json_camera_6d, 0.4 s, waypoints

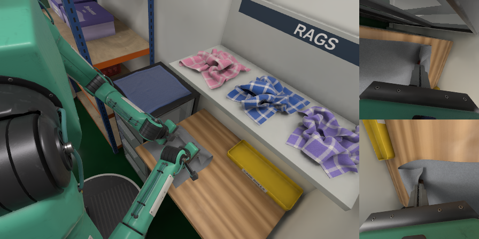R 73 163 847, 47 14 87, -60 77 20, 2. L -15 73 912, 48 16 87, 61 -77 -19, 2. Base. Camera 1575, 9 -65 -76
{"right": {"position": [0.073, 0.163, 0.847], "rotation": [0.645, 0.620, -0.445, -0.604, 0.772, 0.200], "gripper": 0.002}, "left": {"position": [-0.015, 0.073, 0.912], "rotation": [-0.637, -0.616, 0.463, 0.607, -0.772, -0.191], "gripper": 0.002}, "base": [0.000, 0.000, 0.000]}

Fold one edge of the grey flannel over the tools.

{"right": {"position": [0.053, 0.179, 0.833], "rotation": [0.642, 0.619, -0.453, -0.603, 0.772, 0.200], "gripper": 0.003}, "left": {"position": [-0.037, 0.085, 0.902], "rotation": [-0.641, -0.619, 0.455, 0.607, -0.771, -0.193], "gripper": 0.003}, "base": [0.000, 0.000, 0.000]}
